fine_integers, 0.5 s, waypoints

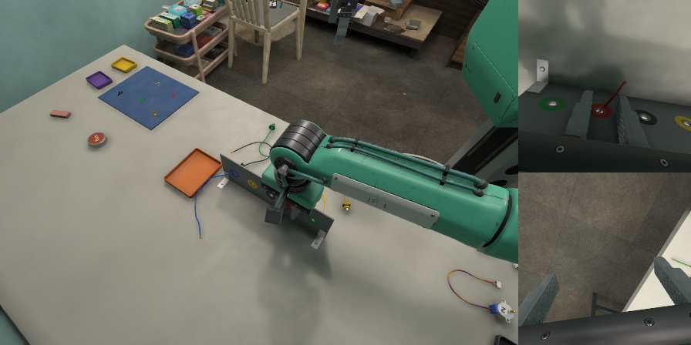R 548 -96 226, 0 0 -100, 0 100 0, 110. L 680 360 62, 1 -1 -100, 83 -55 1, 28. Camera 728 624 589, 3 -56 -82, -100 -3 -1
54777,-9633,22559,6,-31395,25,11000,67977,36022,6221,27636,14785,50,2757

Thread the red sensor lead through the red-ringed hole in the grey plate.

54745,-9667,22541,5,-31404,12,11000,67894,35988,5269,27627,14784,80,2757
